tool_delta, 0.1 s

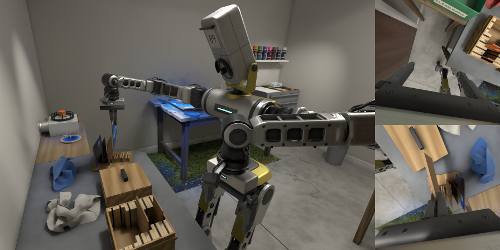R -352 372 990, -1 100 1, -97 -1 -23, 4. L 108 369 406, 0 100 0, -62 0 78, 110. Base. Camera 650, 1 35 94, 100 -4 0

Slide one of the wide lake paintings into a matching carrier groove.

R555492501501501496497 L500500500 B500500500
